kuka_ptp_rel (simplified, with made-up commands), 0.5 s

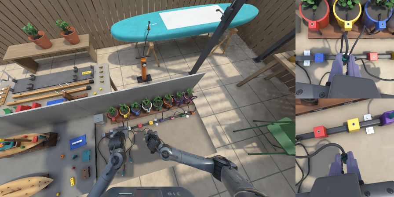R joints 9 26 -77 106 20 -70 47, 294 -17 111, 39 10 -92, 23 -97 -1, 13. L joints -30 12 -29 123 44 -56 -12, 322 184 174, 51 6 -86, 6 -100 -3, 13. Torso joints 624. Base. Head 0 66. Camera 220 0 954, 41 0 -91, 0 -100 0

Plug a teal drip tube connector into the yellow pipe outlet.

R: PTP_REL {A1 9.82, A2 -1.55, A3 -21.52, A4 -15.58, A5 33.02, A6 27.87, A7 -5.64}
R: GRIP(0.4)
L: PTP_REL {A1 4.69, A2 -0.37, A3 1.77, A4 -12.26, A5 -8.39, A6 26.79, A7 13.41}
L: GRIP(0.0)
